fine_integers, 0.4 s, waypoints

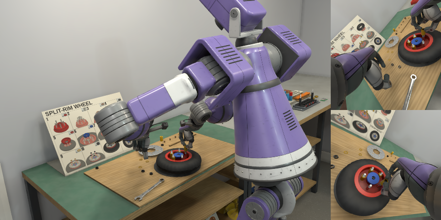R 336 -27 90, 0 0 -100, 94 -35 0, 3, tips 17 33 106, 19 58 108, 7 45 63, -10 43 56. L 357 196 122, 0 0 -100, -86 50 0, 13, tips 17 -27 107, 17 -67 108, 7 -44 74, -10 -40 66. Base. Camera -591 967 709, 69 -65 -31, -70 -71 -5
33597,-2664,8982,-25784,-17934,-49,297,1748,3346,10633,1904,5823,10811,667,4462,6312,-984,4296,5572,35736,19574,12236,-15636,27216,-10,1349,1690,-2686,10668,1750,-6697,10788,663,-4372,7365,-994,-4032,6600,0,0,0

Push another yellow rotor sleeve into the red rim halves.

33536,-2661,6884,-25787,-17935,-50,0,1805,4042,10316,2023,5021,10321,668,4471,6314,-982,4300,5565,35729,19571,12233,-15722,27140,13,1319,1688,-2695,10667,1762,-6649,10832,664,-4373,7377,-993,-4048,6546,-20,42,0
